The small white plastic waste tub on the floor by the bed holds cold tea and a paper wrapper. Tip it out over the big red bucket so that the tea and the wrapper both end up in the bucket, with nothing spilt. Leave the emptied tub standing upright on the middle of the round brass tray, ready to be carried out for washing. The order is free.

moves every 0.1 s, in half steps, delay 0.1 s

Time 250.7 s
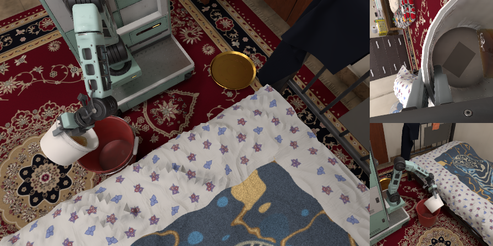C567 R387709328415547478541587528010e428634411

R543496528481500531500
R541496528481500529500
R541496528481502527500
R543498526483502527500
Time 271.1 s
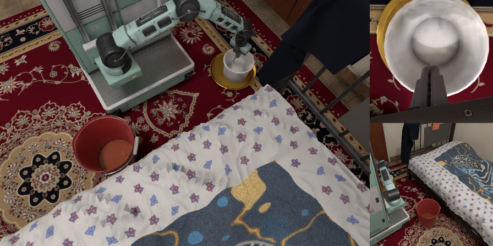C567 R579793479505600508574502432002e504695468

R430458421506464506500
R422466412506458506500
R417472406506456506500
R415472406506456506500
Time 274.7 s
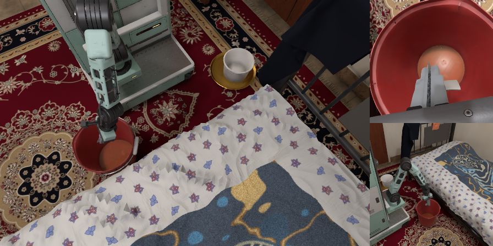C567 R409764338460589479453500588002e435640398

R494560496
R500552500
R502538500
R500524500
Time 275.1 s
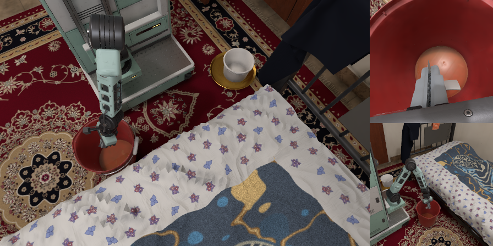C567 R407775337460589478451500587002e443647387

R500512500
hold
hold
hold
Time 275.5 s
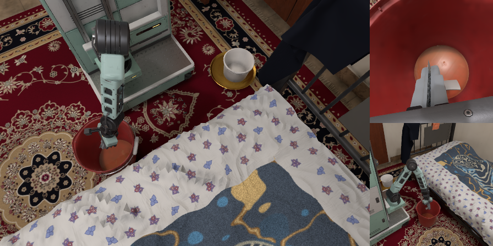C567 R407777337460589478451500587002e447650385

hold
hold
R500504502
hold
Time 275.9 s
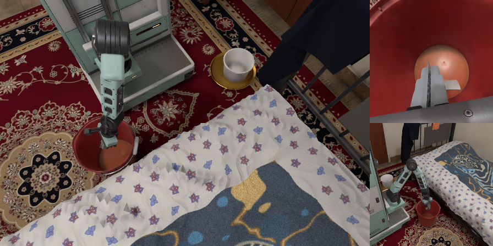C567 R407777337460589478451500587002e447650385

hold
hold
R500502500500500500540
R500502500500500500540
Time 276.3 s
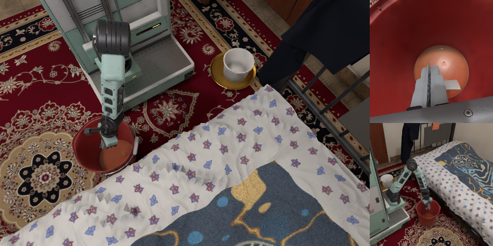C567 R407777337460589478451500587002e447650385

R500500500500500500540
R500500502500500500540
R500502502500500500514
hold
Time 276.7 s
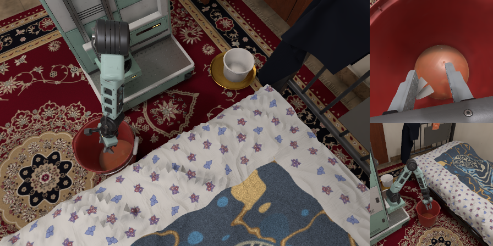C567 R407777337460589478451500587045e447650385

hold
hold
hold
hold
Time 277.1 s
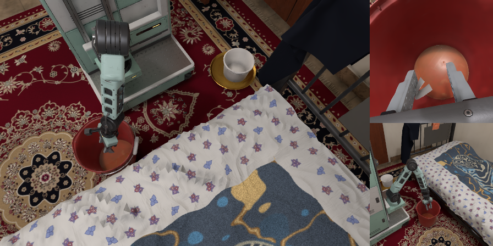C567 R407777337460589478451500587045e447650384

hold
hold
hold
hold
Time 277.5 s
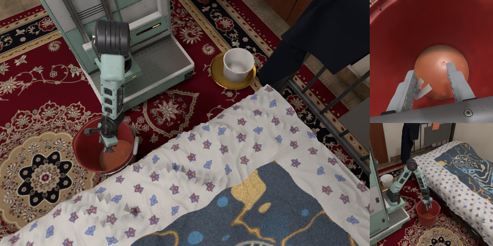C567 R407777337460589478451500587045e447650384

hold
hold
hold
hold
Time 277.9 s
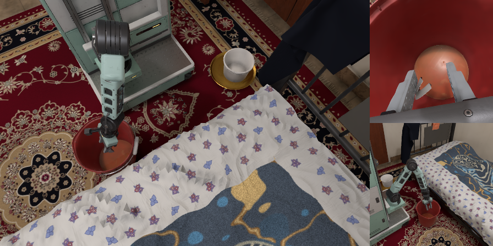C567 R407777337460589478451500587045e447650384

hold
hold
hold
hold
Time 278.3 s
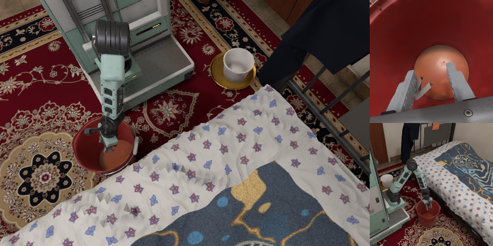C567 R407777337460589478451500587045e447650384

hold
hold
hold
hold
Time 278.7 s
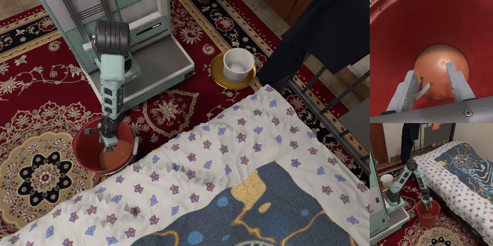C567 R407777337460589478451500587045e447650384

hold
R498514502500500496500
R498532502502502492500
R494560502505506488500
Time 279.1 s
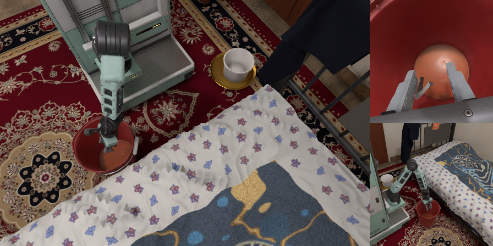C567 R407778337461590478451500587045e447650384

R494584502507508486500
R490606502507508484500
R492618502507508484500
R490620502505506488500
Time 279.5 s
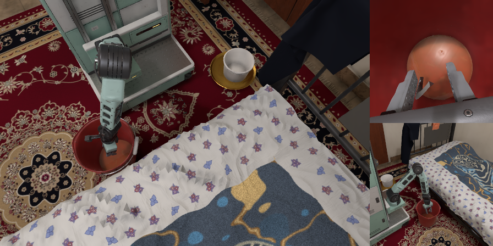C567 R406797337470594485456500590045e447661370

R492616502504504494500
R492606500
R494594500500500498500
R496576500
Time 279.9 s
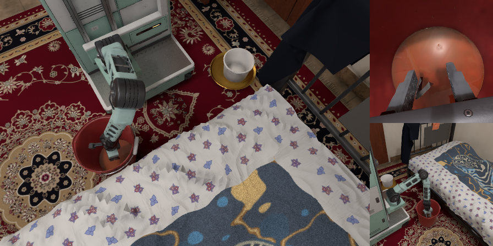C567 R404820337474596489459499591045e454685356

R498556500500500498500
R498536500
R498522500
hold
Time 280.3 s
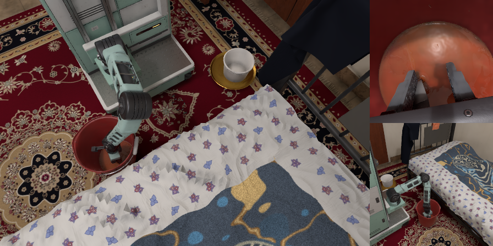C567 R403830338475596489459500591045e458700351

hold
hold
hold
hold
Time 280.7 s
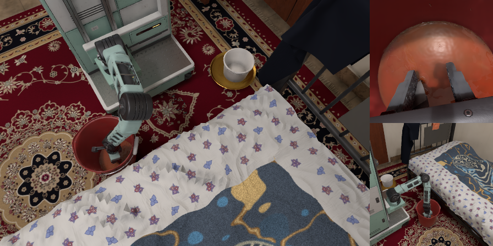C567 R403831337475596489458500591045e458701351

hold
hold
hold
hold
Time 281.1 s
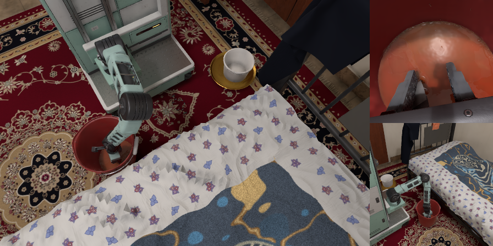C567 R403831337475596489458500591045e458701351

hold
hold
R502498498
R504492494
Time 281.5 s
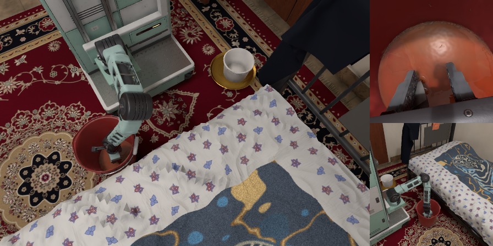C567 R403831337475596489458500591045e458701351

R506480492
R506466494
R508448496
R510436498
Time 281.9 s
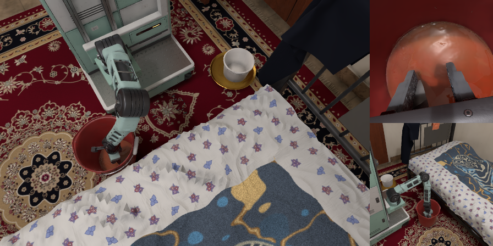C567 R404827336475596489458500591045e456696352

R508432502
R506438506
R504454508
R504472506
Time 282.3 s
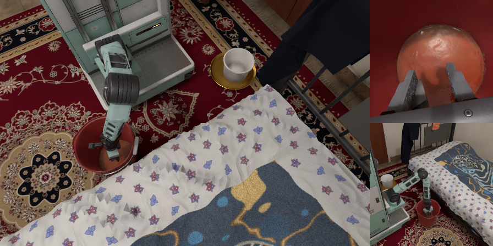C567 R406813336475596488458500591045e450680357

R502488504
hold
hold
hold
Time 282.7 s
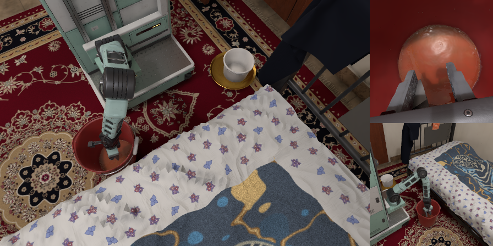C567 R407810337475596489458500591045e448675359

hold
hold
hold
hold
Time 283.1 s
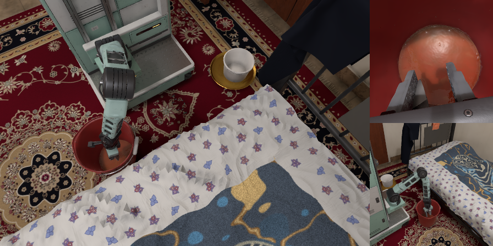C567 R406810337475596489458500591045e448675359

hold
hold
hold
R502504504502500496500
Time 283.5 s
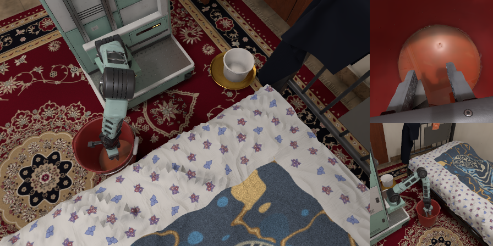C567 R406810337475596489458500591045e448675359

R506510506506498492500
R511518511509494484500
R517524515513490477500
R519524517515490473500e317490493
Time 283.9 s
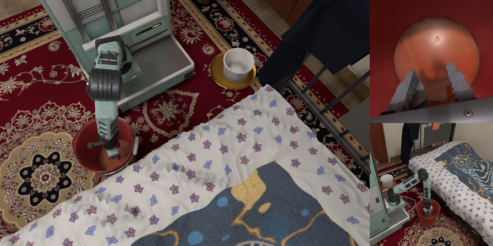C567 R408813339483598493456499590045e438674357

R519522513515490473500e310504503
R519522515517490471500e316522511
R523528521520488467500e319546517
R527530525522486463500
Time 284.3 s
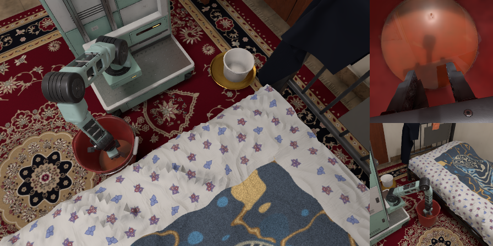C567 R411817341499600502450497586045e404676356

R529532525522486461500
R529530523522486461500
R527528525518488465500
R527524525515490473500
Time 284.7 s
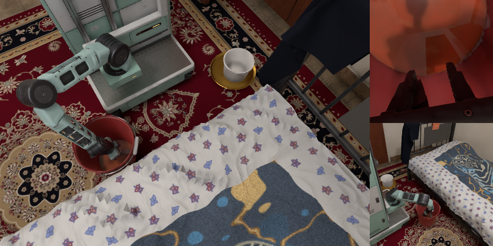C567 R417822346523595520441498581045e371693360

R529522525509494482500
R529520523506496490500
R525514519
R521510515
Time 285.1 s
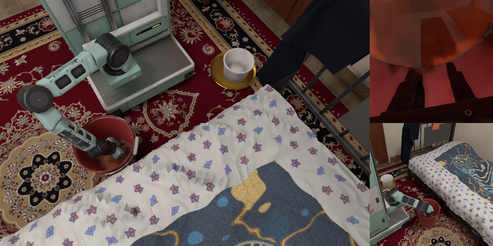C567 R422827351535589529437500577045e362706362

R515506513500500500500
R510504509
R506502506
hold
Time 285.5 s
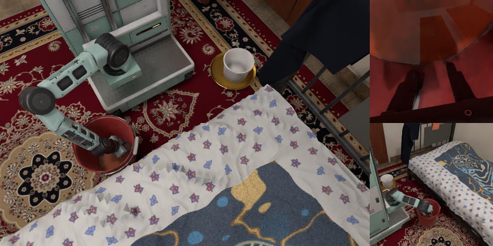C567 R426828354536589529436500577045e364706360

hold
hold
R498500500
R496500496
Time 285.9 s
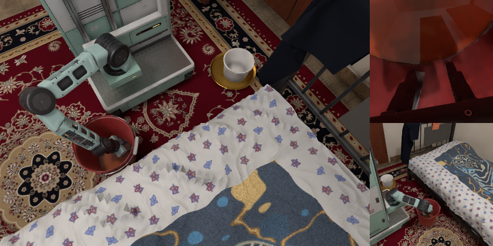C567 R426828354536589529436500577045e364706360

R490496491
R483492487
R479486483
R479486483
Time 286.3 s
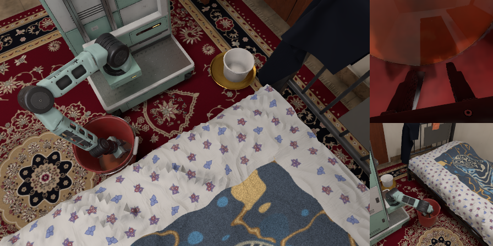C567 R424827352536589529436500577045e363706361

R483486487
R488490491
hold
hold
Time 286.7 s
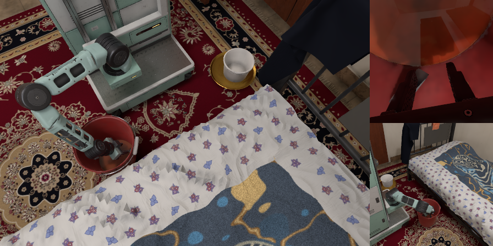C567 R420824349536589529436500577045e360704363

hold
R500500500
R498496498496500504500
R496490496492500508500
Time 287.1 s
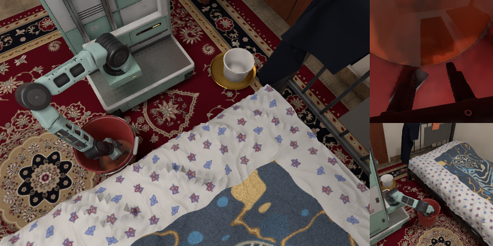C567 R420824349536589529436500577045e360704364

R492482494487500517500
R486474491481500523500
R481458485478500531500
R475444481474500535500
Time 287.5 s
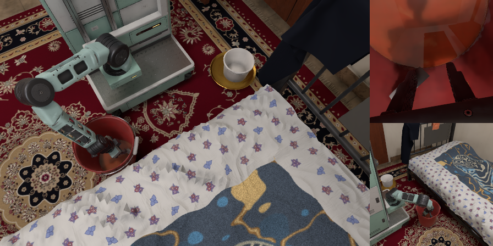C567 R419821348526594521436500577045e368693362

R471426475470500538500
R469414474472500535500
R471410473476500531500
R471418477479500527500
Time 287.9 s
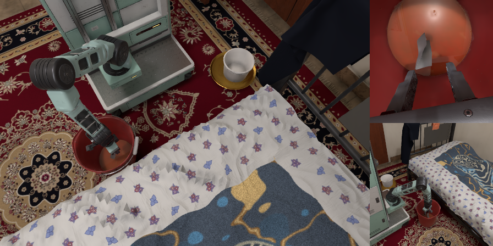C567 R413806343502600502436500577045e397667363

R477438483485500519500
R485460489489500513500
R492482494
hold
